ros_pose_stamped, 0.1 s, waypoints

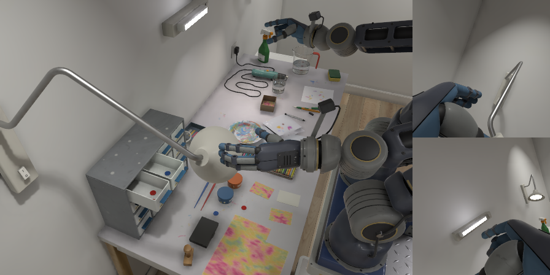R 591 -199 684, 90 33 -27, 37 -92 10, 57, tips 13 -8 104, 13 86 104, 5 37 63, -9 34 56. L 499 266 668, 89 -38 -26, -42 -90 -12, 81, tips 13 10 103, 18 -89 104, 3 -89 105, -11 -90 102. Camera 348 726 1106, 33 -67 -67, -90 -43 -2
right_pose: {position: {x: 0.5911, y: -0.1990, z: 0.6840}, orientation: {x: -0.776, y: -0.179, z: -0.599, w: 0.076}}
right_gripper: {position: 0.0567}
right_thumb: {thumb_x: 0.0128, thumb_y: -0.0082, thumb_z: 0.1037}
right_index: {index_x: 0.0128, index_y: 0.0855, index_z: 0.1045}
right_middle: {middle_x: 0.0049, middle_y: 0.0367, middle_z: 0.0630}
right_ring: {ring_x: -0.0086, ring_y: 0.0338, ring_z: 0.0555}
left_pose: {position: {x: 0.4987, y: 0.2664, z: 0.6680}, orientation: {x: 0.767, y: -0.206, z: 0.602, w: 0.085}}
left_gripper: {position: 0.0806}
left_thumb: {thumb_x: 0.0126, thumb_y: 0.0103, thumb_z: 0.1033}
left_index: {index_x: 0.0178, index_y: -0.0890, index_z: 0.1043}
left_middle: {middle_x: 0.0034, middle_y: -0.0895, middle_z: 0.1053}
left_ring: {ring_x: -0.0106, ring_y: -0.0901, ring_z: 0.1021}

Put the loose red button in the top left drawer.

right_pose: {position: {x: 0.6178, y: -0.1955, z: 0.6168}, orientation: {x: -0.819, y: -0.216, z: -0.529, w: 0.055}}
right_gripper: {position: 0.0272}
right_thumb: {thumb_x: 0.0130, thumb_y: 0.0123, thumb_z: 0.0907}
right_index: {index_x: 0.0129, index_y: 0.0638, index_z: 0.0920}
right_middle: {middle_x: 0.0048, middle_y: 0.0370, middle_z: 0.0627}
right_ring: {ring_x: -0.0087, ring_y: 0.0337, ring_z: 0.0551}
left_pose: {position: {x: 0.4987, y: 0.2658, z: 0.6676}, orientation: {x: 0.767, y: -0.206, z: 0.602, w: 0.085}}
